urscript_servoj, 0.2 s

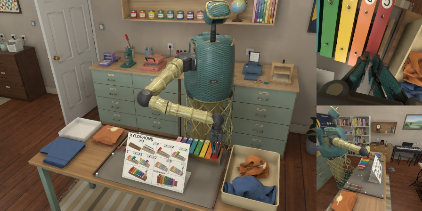R joints 79 34 78 113 76 78 101, 593 -25 129, 0 0 -100, 32 95 0, 9. Torso joints 783. Base. Camera 2045 -275 1266, -87 -7 -48, -6 100 -5
servoj([1.3866, 0.5934, 1.3652, 1.9804, 1.3196, 1.3539, 1.7565])
rq_move(235)
set_torso([0.783])
set_base([0.000, 0.000, 0.0000])

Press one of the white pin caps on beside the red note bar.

servoj([1.3824, 0.5917, 1.3612, 1.9763, 1.3148, 1.3491, 1.7559])
rq_move(254)
set_base([0.000, 0.000, 0.0001])
